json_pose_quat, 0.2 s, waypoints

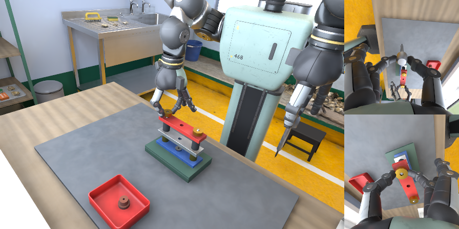R 510 -111 166, 0 0 -100, -92 38 0, 23, tips 0 -21 145, 23 77 145, 0 20 146, -23 84 143. L 518 213 295, 1 -1 -100, 99 -13 1, 20, tips 0 21 145, 23 -78 145, 0 -17 146, -23 -78 145. Base. Camera 998 221 532, -71 -46 -54, -59 81 8
{"right": {"position": [0.510, -0.111, 0.166], "rotation": [0.003, 0.556, -0.831, 0.001], "gripper": 0.023, "thumb": [0.000, -0.021, 0.145], "index": [0.023, 0.077, 0.145], "middle": [0.000, 0.020, 0.146], "ring": [-0.023, 0.084, 0.143]}, "left": {"position": [0.518, 0.213, 0.295], "rotation": [0.006, 0.752, 0.660, 0.002], "gripper": 0.020, "thumb": [0.000, 0.021, 0.145], "index": [0.023, -0.078, 0.145], "middle": [0.000, -0.017, 0.146], "ring": [-0.023, -0.078, 0.145]}, "base": [0.000, 0.000, 0.000]}

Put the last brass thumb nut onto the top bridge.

{"right": {"position": [0.510, -0.112, 0.166], "rotation": [0.001, 0.323, -0.947, 0.000], "gripper": 0.008, "thumb": [0.000, -0.011, 0.142], "middle": [0.000, 0.005, 0.141], "ring": [-0.023, 0.088, 0.140]}, "left": {"position": [0.518, 0.214, 0.296], "rotation": [0.005, 0.752, 0.660, 0.002], "gripper": 0.005, "thumb": [0.000, 0.008, 0.140], "index": [0.023, -0.079, 0.145], "middle": [0.000, 0.002, 0.138], "ring": [-0.023, -0.079, 0.145]}}
